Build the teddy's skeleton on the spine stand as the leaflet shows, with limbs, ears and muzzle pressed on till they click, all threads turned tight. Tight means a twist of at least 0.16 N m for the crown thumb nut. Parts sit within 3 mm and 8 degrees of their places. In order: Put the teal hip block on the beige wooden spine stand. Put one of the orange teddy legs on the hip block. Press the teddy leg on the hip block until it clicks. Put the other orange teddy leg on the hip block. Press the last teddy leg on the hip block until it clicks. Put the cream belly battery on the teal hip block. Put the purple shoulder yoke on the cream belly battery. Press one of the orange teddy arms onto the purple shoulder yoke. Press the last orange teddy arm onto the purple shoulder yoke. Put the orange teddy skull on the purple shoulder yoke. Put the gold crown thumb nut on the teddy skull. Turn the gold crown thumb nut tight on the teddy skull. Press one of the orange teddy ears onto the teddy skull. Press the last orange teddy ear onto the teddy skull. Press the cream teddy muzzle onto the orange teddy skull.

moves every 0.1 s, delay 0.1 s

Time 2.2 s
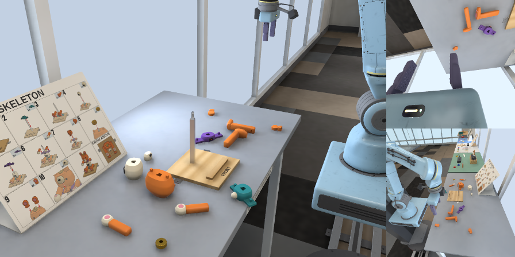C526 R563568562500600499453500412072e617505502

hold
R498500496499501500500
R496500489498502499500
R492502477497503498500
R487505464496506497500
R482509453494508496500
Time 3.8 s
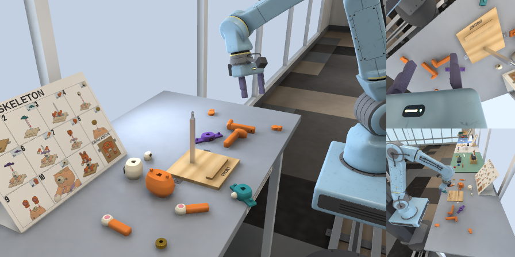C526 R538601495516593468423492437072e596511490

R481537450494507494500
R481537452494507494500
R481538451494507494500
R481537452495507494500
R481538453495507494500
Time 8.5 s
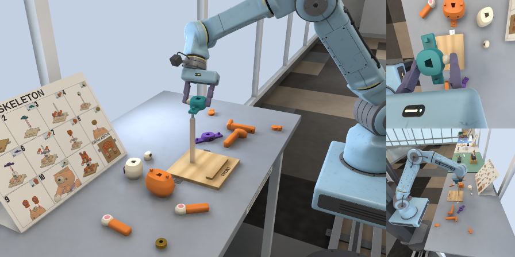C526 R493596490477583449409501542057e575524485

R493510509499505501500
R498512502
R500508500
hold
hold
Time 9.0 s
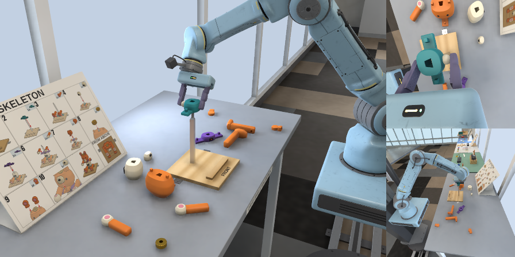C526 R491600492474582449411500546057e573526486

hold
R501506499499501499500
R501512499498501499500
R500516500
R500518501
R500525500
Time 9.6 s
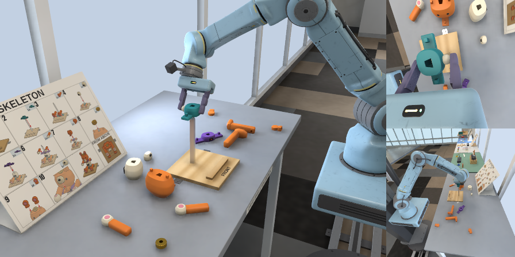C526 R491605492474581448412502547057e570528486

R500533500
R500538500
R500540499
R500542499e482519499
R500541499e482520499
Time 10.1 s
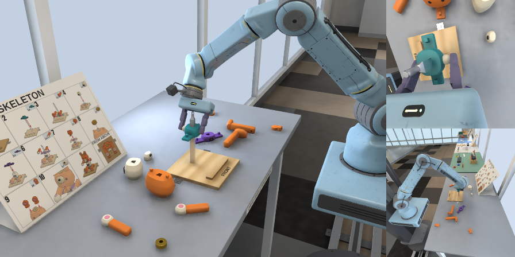C526 R492624492474581448412502547057e562536487

R500542499e482521500
R500539499e483521502
R500529499e488516502
R500518500e492510501
R500508500
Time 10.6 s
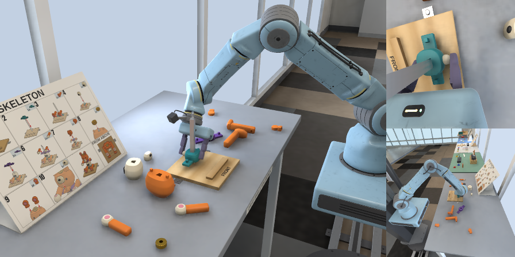C526 R492643492474581448412502547057e555545488

hold
hold
R500500499500500500510
R500500499500500500509
hold
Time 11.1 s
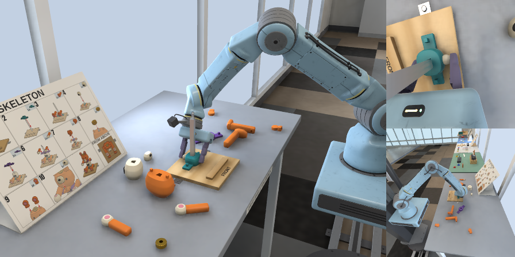C526 R492644492474581448412502547066e554545487

R500500500
hold
R499500500
R499500501
R499500501
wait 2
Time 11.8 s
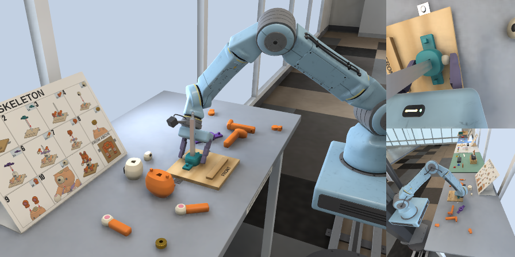C526 R491644492474581448412502547066e554545488

R501495504
R504488508
R507479514
R509474518
R511477522499500501500
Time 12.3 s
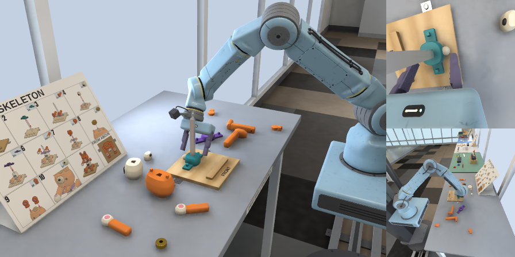C526 R494636498474582448412502547066e558540490

R515483526497499501470
R521489536496497502500
R527493545495496503500
R530496551494496503500
R532498553493496504500
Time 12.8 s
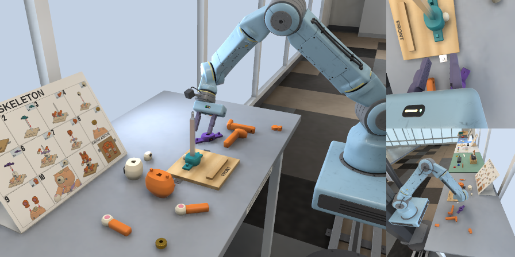C526 R506630519473576441410501543036e564536508

R532501554493497504500e508507546
R533504555493497504500
R532506553493496504500
R532507553493496504500
R531509552494497504500
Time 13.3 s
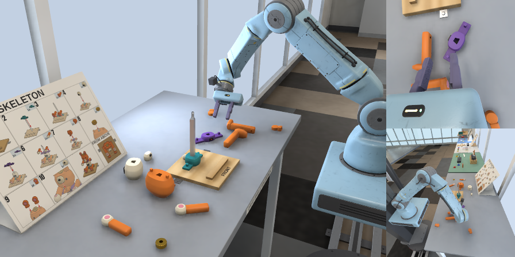C526 R524632548471565430407499537036e570541534

R529511549494497504500
R525512540495497504500
R518512529496498503500
R509511513
R503511501499500501500
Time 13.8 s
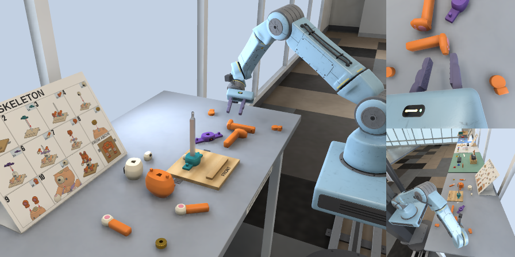C526 R536638566470557423406496533036e576551553

R500507497
hold
hold
hold
R498503495
R496507490
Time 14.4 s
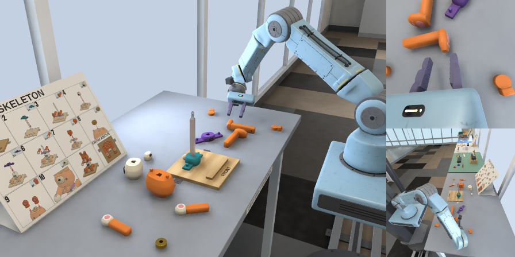C526 R536640565470557423406495533036e576552553

R493512483
R493515481
R496512483
R500507490
R501503495
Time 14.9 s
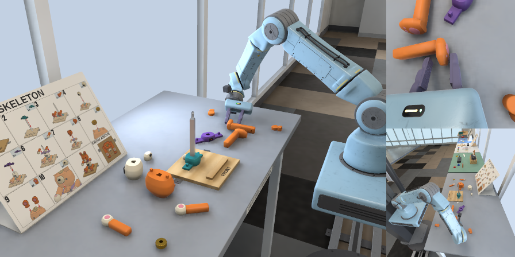C526 R533646557470557423406495533036e572554550

hold
hold
R500500500501499499476
hold
R500500500500500500500
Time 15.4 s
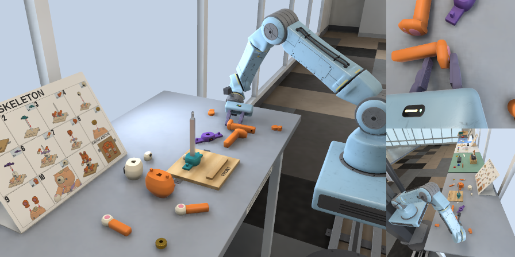C526 R533647556471558424406496532033e571553549

hold
hold
hold
hold
R500500500500500500490
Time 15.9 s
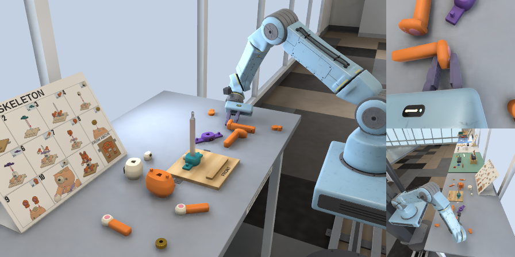C526 R533647556471557423406496533019e572553550

hold
hold
hold
hold
R500493500e499496496
R500484500
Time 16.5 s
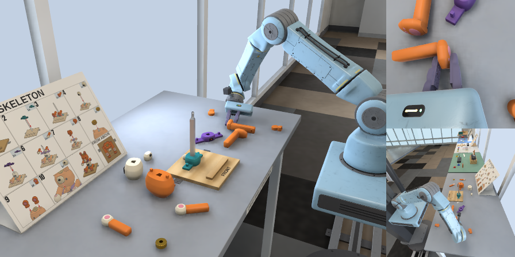C526 R533646556471557423406496533018e572553549

R499471497
R499459494501499501500
R499451484503495506500
R498448474506491512500
R499459463510485519500
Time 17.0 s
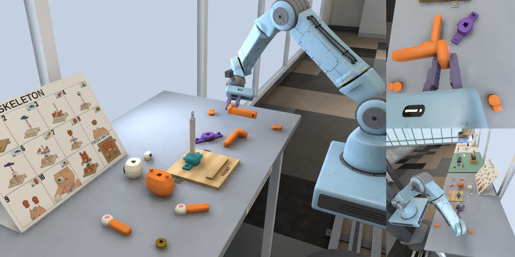C526 R533623549470559425405485526018e579536539

R499474457513479525500
R499488454516475528500
R500497452517473530500
R500502453517473529500
R500503454517472529500
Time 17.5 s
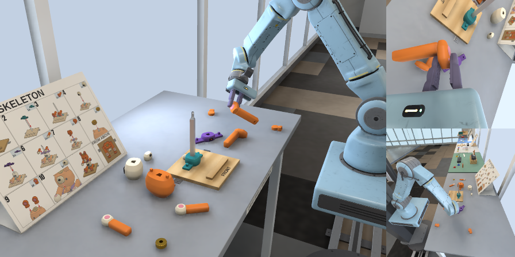C526 R532617524471565430426438473018e588522525

R501503454517471529500
R501503454517471528500e508489478
R500503454517471527500
R500503452517470527500
R500503454516469526500
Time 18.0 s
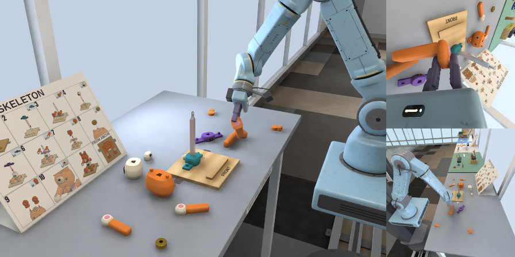C526 R532619499472572437492433426018e592516514

R501503453517468526500
R501504453517468525500
R500504455516468524500
R495505455516466524500
R489507459516467523500
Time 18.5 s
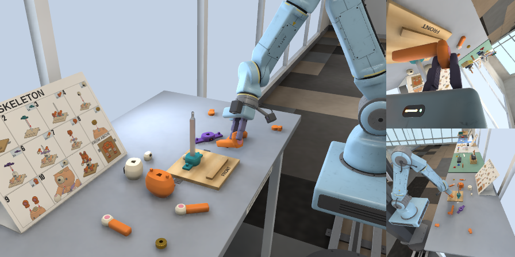C526 R531621474474579444564471429018e592514506

R476512471514471520500
R466517485511477515500
R467518499506488508500
R475516506502496503500
R486515507
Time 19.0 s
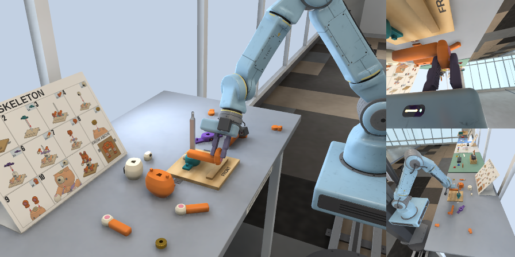C526 R517630467475582449589499454018e578523506

R495514504e489509505
R499508501e494505502
Re498501501
hold
hold
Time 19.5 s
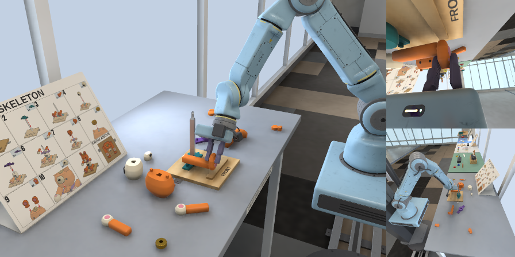C526 R515633467474582449589499454018e575525507

R500503501499501501500
R501506501
R501508501
R500507500500500501500
R500506500
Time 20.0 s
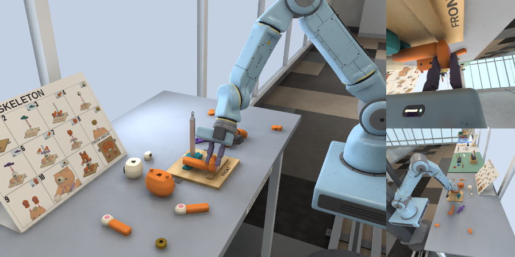C526 R516636468473581448588500453018e573528511

R500505500
hold
hold
hold
R500500500500500500510
R500500500500500500508
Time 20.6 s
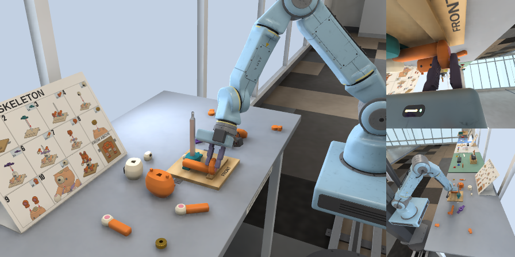C526 R516638468472581448588500453019e572529512

hold
hold
R502498501
R504495503
R506489506
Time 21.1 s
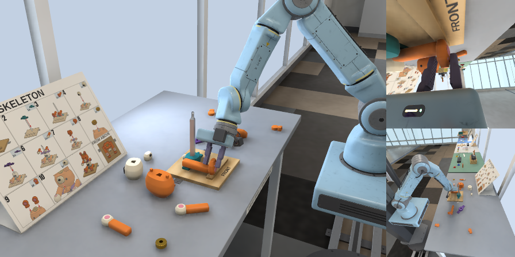C526 R516637468472581448588500453027e573528512

R507482511
R508476510500500500508
R508474503500501499500
R506476496501507495500
R502481491502515490500
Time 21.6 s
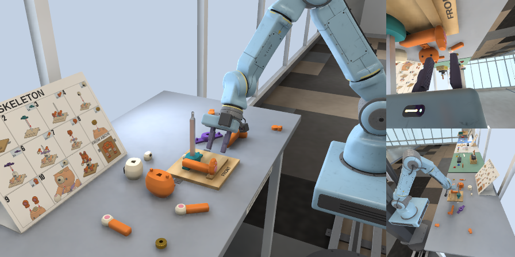C526 R520625471473582450586498449035e584519506

R499485489503520486500
R495493492504523485500
R490500495505526486500
R488505496505528486500
R488507497505530487500
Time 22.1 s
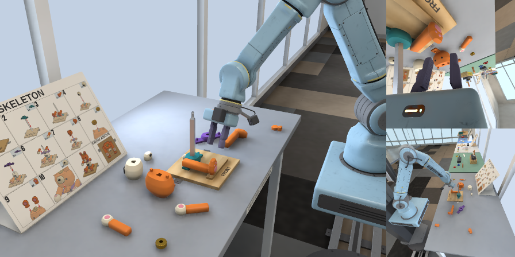C526 R517622467477592468552484416035e586516487

R487509497506532488500e491511458
R485511498506534488500e490515454
R484511498507537489500
R483513501508538491500
R481516504509538494500
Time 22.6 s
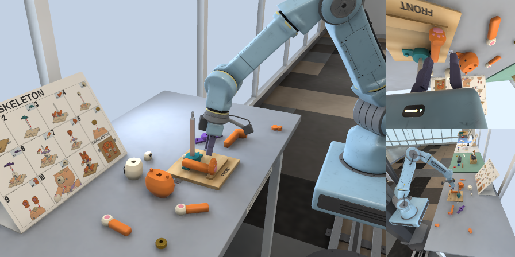C526 R509627467484598492487490401035e580525463

R482518509508532496500
R485519515506522498500
R489521516503511499500
R493524509
R497522504500501500500
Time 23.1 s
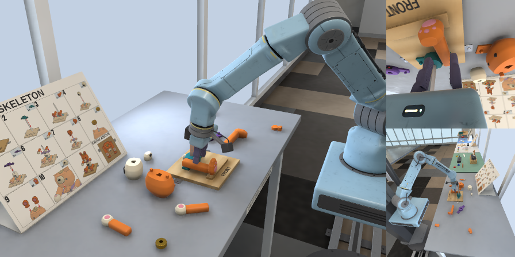C526 R502638473488599506453500412035e570537453

R499515504
R500508503500500500479
R501503502
hold
R500500500
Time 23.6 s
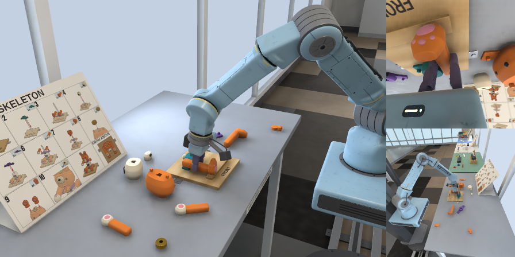C526 R502643474488599507453500412024e568539454

hold
hold
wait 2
R500504500499500500500
R501507500499500499500
R500511500499500499500
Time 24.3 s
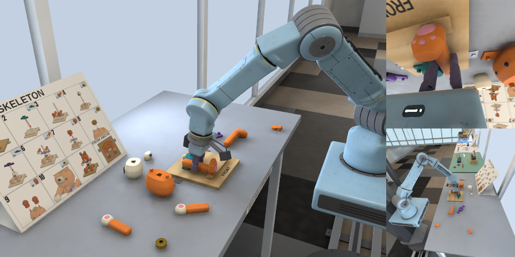C526 R502643474488599506453500412023e568540454

R500514500
hold
hold
R500510500
R501506500
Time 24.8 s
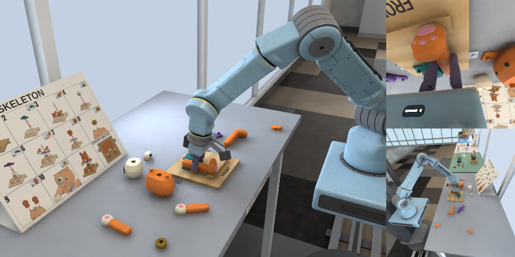C526 R502643474489599506453500412023e568540454

R501502500
R501498500
R501497500e500500498
hold
hold
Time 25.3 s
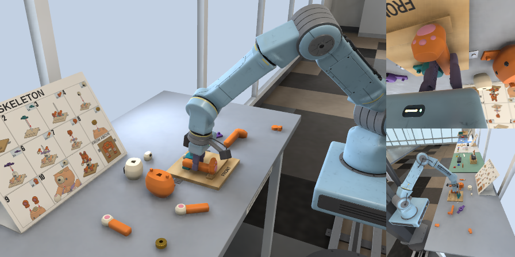C526 R502642474489599505453499412023e568539454

hold
R500501500
R499502499500500500510
R499501499500500500508
R500500500
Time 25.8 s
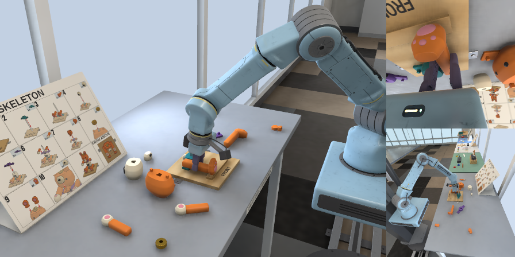C526 R501643474489599505453500412030e568540454

hold
hold
hold
R500495499
R500489497
R502477497
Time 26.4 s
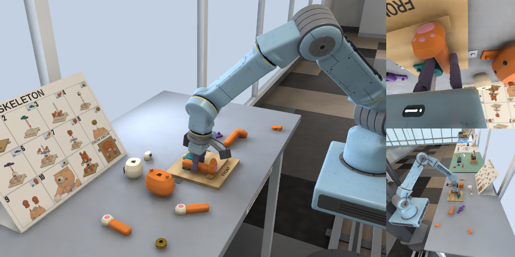C526 R502640473489599505453499412031e569538454

R506468498500499500500
R515462503501494499500
R524464510501487498505
R529475525502477496500
R531488539503469495500
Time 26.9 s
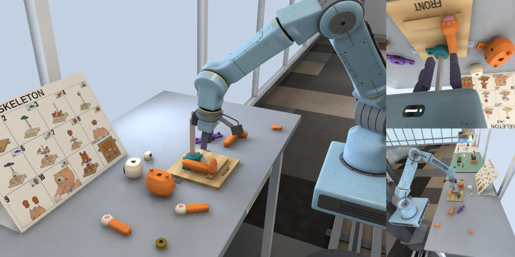C526 R511623478491599505472502404036e581525461

R530498546503465495500
R529503547502465495500e506487536
R528506549502464495500e504490535
R527507549502464495500e504492536
R525506546501467495500e503494533
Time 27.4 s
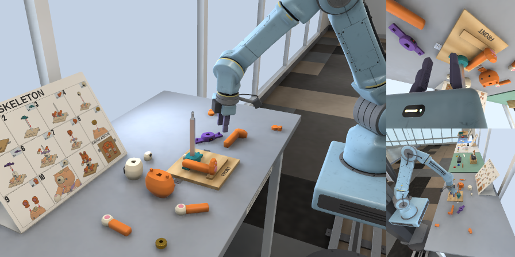C526 R527624504497600505539505408036e585517481

R522505541500469495500
R521507538500471496500
R519509537500473497500
R513514531500476497500
R506519523500481497500
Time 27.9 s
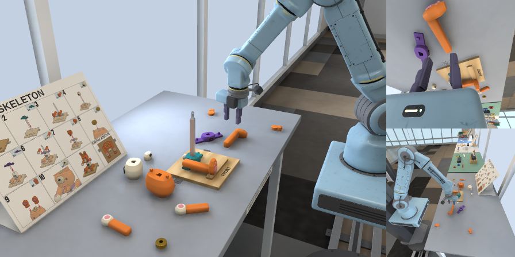C526 R538629524502600504580501440036e585517497

R502520512500490498500
R500517504
R500510500
R500503500500500500500
hold
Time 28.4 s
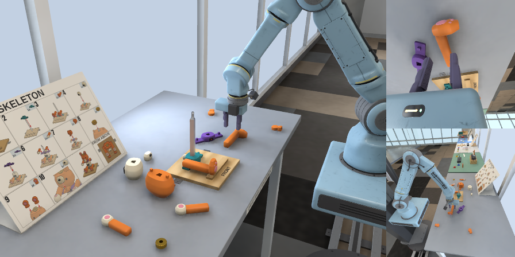C526 R539636527503600504585499448036e580520500

hold
R500505500
R500512500
R500521501500500501500
R501525501
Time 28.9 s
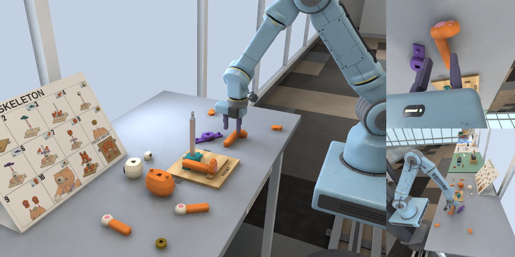C526 R538641527503600504585500448036e577523502

R499520501
R497511502
R498505502
hold
hold
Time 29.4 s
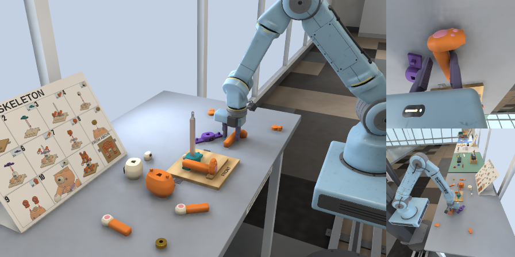C526 R538647528502600504585500448036e573526504

R500500500500500500476
hold
hold
hold
hold
hold
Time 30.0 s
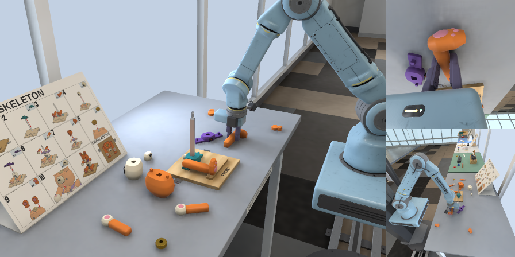C526 R538647528503600504585500448019e573526504

hold
R500500500500500500490
hold
hold
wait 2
R500494499
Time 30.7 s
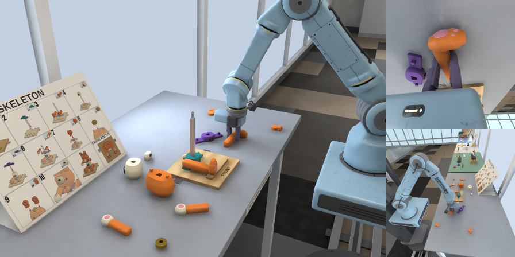C526 R538647528503600504585500448019e573526504

R500489499
R500485500500502500500
R500485500500506500500
R500490498500514500500e503497488
R501496496500523500500
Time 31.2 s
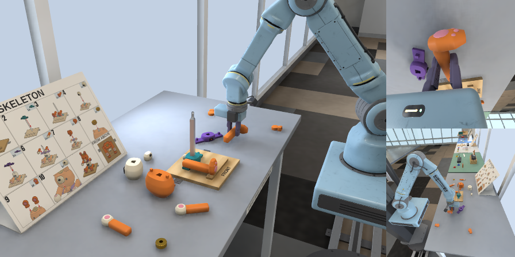C526 R538641528503600504581500442019e577523500

R501500494500532500500
R502500494500539500500
R501500493500541500500
R501501493500539499500
R501502495500533499500
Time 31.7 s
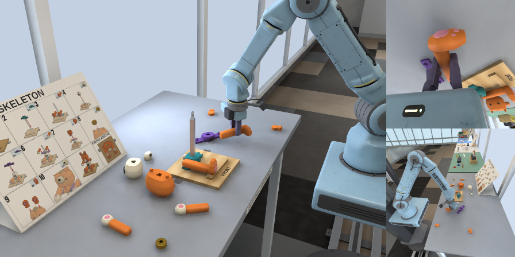C526 R539641525504600502529500404019e574524492

R501503496500524499500
R501508498500513500500
R500514499500505500500e490508499
R500514500e490509500
R500510500e493506501
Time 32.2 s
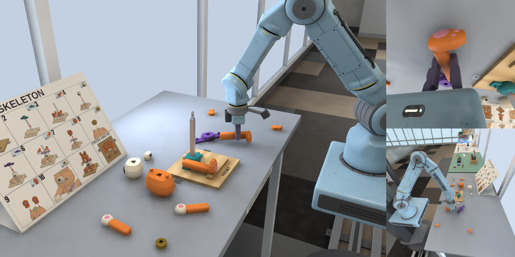C526 R539645523506600500497500400019e570528490

R500505500
hold
hold
R500500500500500500517
hold
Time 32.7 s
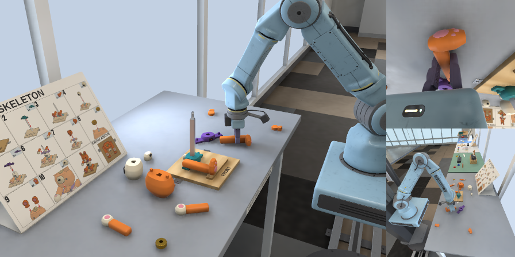C526 R539647523506600500498500400019e569529491

hold
hold
hold
hold
R500495499
R500489498
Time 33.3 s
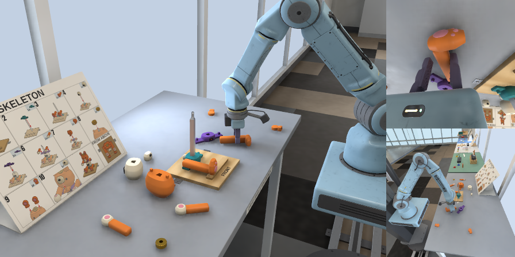C526 R539647523506600500498500400036e570528490

R499481498
R498476499500499500500
R500479498503494500500
R503487496506487499500
R507493494510477497500
